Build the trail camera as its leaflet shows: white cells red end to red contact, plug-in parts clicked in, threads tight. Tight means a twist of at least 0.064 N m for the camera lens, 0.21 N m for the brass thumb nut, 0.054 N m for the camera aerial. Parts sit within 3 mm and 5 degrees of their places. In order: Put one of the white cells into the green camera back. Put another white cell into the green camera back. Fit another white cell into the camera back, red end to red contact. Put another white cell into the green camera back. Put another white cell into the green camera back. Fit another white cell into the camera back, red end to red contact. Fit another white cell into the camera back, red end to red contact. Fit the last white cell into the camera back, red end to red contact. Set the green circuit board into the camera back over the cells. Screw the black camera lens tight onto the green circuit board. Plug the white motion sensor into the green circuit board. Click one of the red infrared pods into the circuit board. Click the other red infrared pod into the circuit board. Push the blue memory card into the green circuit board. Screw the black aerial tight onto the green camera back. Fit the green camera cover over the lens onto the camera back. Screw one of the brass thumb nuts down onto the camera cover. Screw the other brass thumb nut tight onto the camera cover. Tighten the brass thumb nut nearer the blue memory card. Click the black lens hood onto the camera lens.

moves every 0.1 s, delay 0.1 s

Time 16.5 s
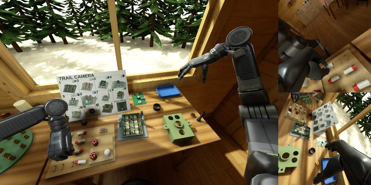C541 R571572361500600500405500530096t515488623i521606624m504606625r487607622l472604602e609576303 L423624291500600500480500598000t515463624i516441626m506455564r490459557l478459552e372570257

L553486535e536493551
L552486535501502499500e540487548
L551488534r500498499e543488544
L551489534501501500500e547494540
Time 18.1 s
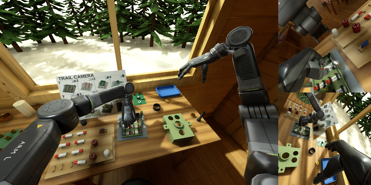C541 R571572360500600500405500530096t515488623i521606624m504606625r487607622l472604602e609576302 L483634331500600500486500599000t515463624i516441626m506455563r490457556l478458551e433572301

L499499499
L499500498501499499500
L500502498
L500504498500499500500
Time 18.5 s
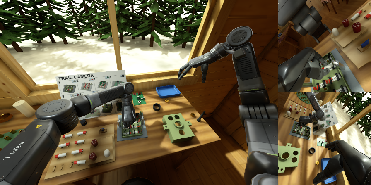C541 R571572360500600500405500530096t515488623i521606624m504606625r487607622l472604602e609576302 L483634331500600500485500599000t515463624i516441626m506455563r490457556l478458551e433572301

L500504499
L499504499t503483493
L499503498
hold
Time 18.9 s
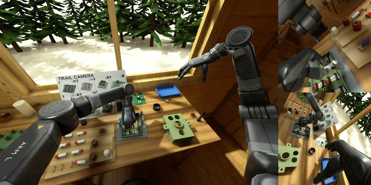C541 R571572360500600500405500530096t515488623i521606624m504606625r487607622l472604602e609576302 L483636331500600500485500599000t515463624i516441626m506455563r490457556l478458551e433574301

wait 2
Lt504476491i504523490
L500501499500499500500t504475490i504525489
L500502499t504474489
L499504499500500500500
L499506499500501500500
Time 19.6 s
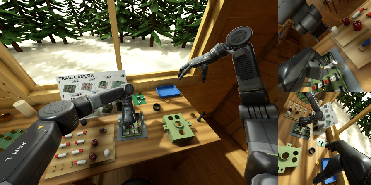C541 R571572361500600500405500530096t515488623i521606624m504606625r487607622l472604602e609576302 L483637331500600500484500599000t516463624i517441626m506455563r490457556l478458551e433574301

L499508498
L499509498
L499511499
L499511499
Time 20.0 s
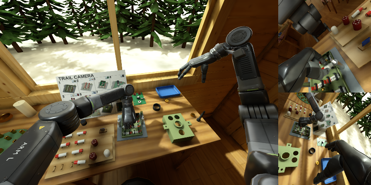C541 R571572361500600500405500530096t515488623i521606624m504606625r487607622l472604602e608576303 L483638331500600500485500599000t516463624i517441626m506455563r490457556l478458551e434575301

L499511498t502475490i503526488
L499499499
hold
hold
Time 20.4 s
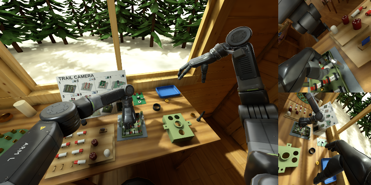C541 R571572361500600500405500530096t515488623i521606624m504606625r487607622l472604602e608576303 L483638331500600500485500599000t516463624i517441626m506455563r490457556l478458551e434575301

hold
hold
hold
L499499499
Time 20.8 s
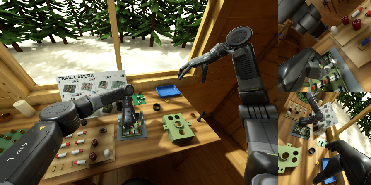C541 R571572361500600500405500530096t515488623i521606624m504606625r487607622l472604602e609576302 L483638331500600500485500599000t516463624i517441626m506455563r490457556l478458551e434575301

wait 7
L499500499t502479491i503522490
L499501498500499500500t501491497i501510497
Lt500501500i500499500
L499500499500500500500
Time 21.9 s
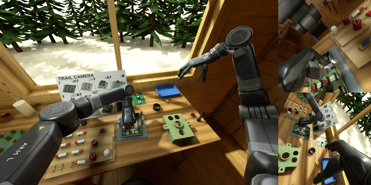C541 R571572361500600500405500530096t515488623i521606624m504606625r487607622l472604602e609576302 L483638331500600500484500599000t515463624i517441626m506455563r490457556l478458551e433575300

L500495499500501500500t500501500i500498500
L500487499t500502500i500498500
L499474498t501505500i500496500m500500501
L496464497t500505500i499497500m500500502r500500503l500500503
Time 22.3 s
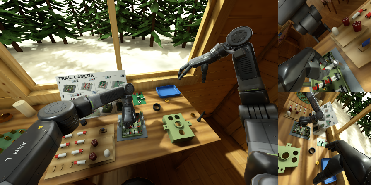C541 R571572360500600500405500530096t515488623i521606624m504606625r487607622l472604602e609576302 L483636331500600500485500599003t515465625i517439626m506455563r490457556l478458551e433574300

L487456492500499500500t500504500m500501507r500501504l500501503e479477499
L476455485m500501507r500502507l501502506e466476495
L461466477500498499500m500500503r500501504l500501503e451476488
L450483471i499500499m500500502r500500503l500500503e445481481
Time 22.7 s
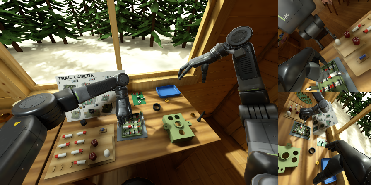C541 R571572360500600500405500530096t515488623i521606624m504606625r487607622l472604602e608575302 L476617326500600501484499599009t515470625i516435626m506457570r490459562l478460556e423565300

L444497468499498500500m500500502r500500502l500500502e443491474
L445506468499498500500e448501471
L446512469499498500500m500500502e451506467
L446515469499498500500m500500502r500501501l501500501e455505464
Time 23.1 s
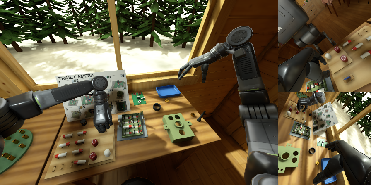C541 R571572360500600500405500530096t515488623i521606624m504606625r487607622l472604602e609575302 L454616314500600501481499598009t515471625i515435625m507457572r490459564l478460558e400560290

L447517468499498500500m500500502
L448517469r500501501l501501501
L454519473500499500500
L462520478500499501500r500500501
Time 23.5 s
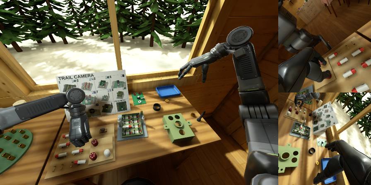C541 R571572361500600500405500530096t515488623i521606624m504606625r487607622l472604602e609575302 L432623302501600500479500598009t515471625i515435625m507457574r490460566l479461559e381563273

L476521486e488505481
L489520493e496504493
L496512498
L499504499
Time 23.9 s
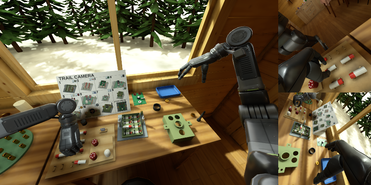C541 R571572361500600500405500530096t515488623i521606624m504606625r487607622l472604602e609575303 L423632297500600500478500598009t515471625i515435625m507457574r490460566l479461560e375566264

L500499499500499500500
hold
L500500499
L501505498
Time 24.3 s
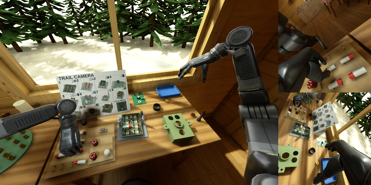C541 R571572361500600500405500530096t515488623i521606624m504606625r487607622l472604602e609576303 L423633297500600500477500597009t515471625i515435625m507457574r490460566l479461560e375566264

L502511498
L501514498
L500513499
L500508499
